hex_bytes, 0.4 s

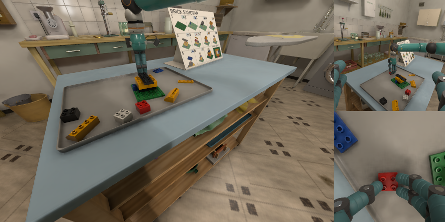R -110 171 506, 0 100 2, 20 1 -98, 19, tips 0 -19 145, 12 18 146, -12 17 147. L -319 -156 -21, 29 7 95, 96 -4 -29, 126, tips 0 75 145, 12 -74 147, -12 -74 147. Base. Head -46 38. Camera 980, 0 61 79, 100 0 0

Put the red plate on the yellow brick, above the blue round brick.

800800800800800800F708008518008007BF8008007A37F4800800800800800800000800800800800800800800800800800800800800800
